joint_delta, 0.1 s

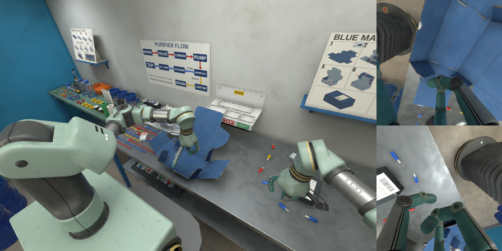R joints 97 59 -94 109 -115 104 76, 459 -299 189, 0 10 -99, -51 85 9, 35, tips 0 -15 139, -18 -10 95, -36 21 147. L joints 87 32 -88 101 -130 110 86, 505 136 145, 3 0 -100, 61 79 2, 74, tips 0 -17 130, 97 -57 127, -5 1 137. Torso joints 394. Base. Camera 22 -254 784, 63 50 -59, 57 -82 -8

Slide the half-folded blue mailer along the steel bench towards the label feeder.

R500500500501500500501500t500499501i500500500m500500500 L500500500500500500500496t500504502i496503505m498496500 B500500500
